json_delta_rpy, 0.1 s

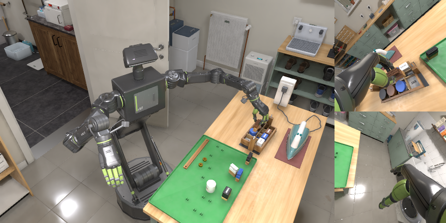R 521 -397 350, 0 0 -100, 99 -16 0, 96, tips 15 -12 123, 21 106 124, 4 106 125, -13 107 122, -28 104 102. L 538 518 186, 1 1 -100, -95 -31 -2, 15, tips 15 -32 124, 24 -62 126, 6 -63 125, -10 -43 56, -22 -42 51. Base. Camera 1207 -613 1256, -63 44 -64, 57 82 0

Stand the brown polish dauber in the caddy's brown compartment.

{"left": {"position": {"x": -1.0, "y": 22.2, "z": -4.7}, "rotation": {"roll": 0.1, "pitch": -0.1, "yaw": -0.2}, "grip": 0.01}}
